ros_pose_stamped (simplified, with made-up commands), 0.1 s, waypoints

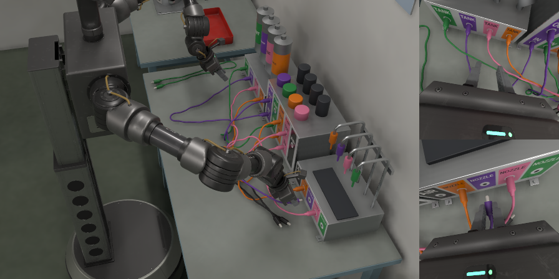R 629 -409 66, 51 -1 -86, -1 -100 0, 15. L 537 221 159, 56 0 -83, 0 -100 0, 34. Base. Camera 108 -1380 1420, 16 69 -70, 97 -23 -1
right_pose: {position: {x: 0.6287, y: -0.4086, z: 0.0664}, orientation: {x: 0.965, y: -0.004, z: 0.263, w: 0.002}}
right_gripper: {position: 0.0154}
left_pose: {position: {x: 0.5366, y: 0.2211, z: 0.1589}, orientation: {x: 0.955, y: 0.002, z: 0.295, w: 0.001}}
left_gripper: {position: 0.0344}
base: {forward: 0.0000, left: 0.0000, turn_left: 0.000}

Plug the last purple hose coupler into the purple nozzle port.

right_pose: {position: {x: 0.6350, y: -0.4080, z: 0.0564}, orientation: {x: 0.964, y: -0.002, z: 0.267, w: 0.002}}
right_gripper: {position: 0.0003}
left_pose: {position: {x: 0.5366, y: 0.2204, z: 0.1594}, orientation: {x: 0.954, y: 0.000, z: 0.300, w: -0.002}}
base: {forward: -0.0002, left: 0.0000, turn_left: 0.000}
